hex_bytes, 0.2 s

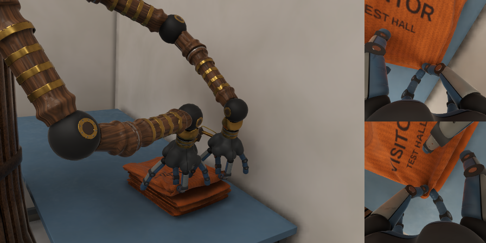R 22 579 1127, -8 96 27, 28 28 -92, 0, tips 0 1 176, 116 0 177, 7 20 174, -116 0 177. L 183 578 1247, -8 96 27, -28 -28 92, 0, tips 0 1 177, 116 0 177, -4 -17 175, -116 0 177. Base. Camera 1489, 2 30 96, 100 -7 0

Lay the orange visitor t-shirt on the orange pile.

81084280E8517FA802FFF8008008008008008008008008008008008007F97BA8047B17FA7FEFFF800800800800800800800800800800800800800800800
